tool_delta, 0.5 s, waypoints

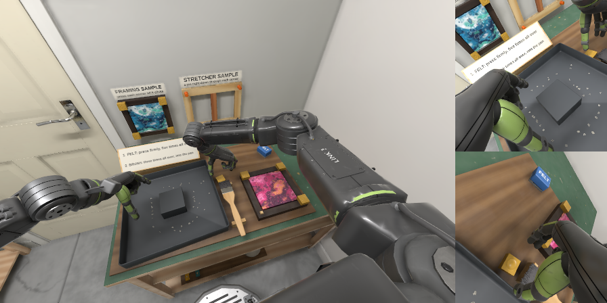R -24 548 443, -4 98 -19, 87 12 47, 70, tips 15 4 124, 24 89 125, 7 89 125, -10 40 66, -22 39 60. L -260 469 272, 30 95 0, 2 0 -100, 71, tips 16 12 123, 15 -106 124, 6 -44 74, -10 -40 67, -21 -39 60. Base. Camera 1430, 0 71 71, 100 0 0

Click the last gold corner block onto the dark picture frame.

R501498503495500502478t501520500i499487500m500488499r500500500l500500499 L500500500500500500499t500500500i500500500m500500500r500500500l500500500 B500500500
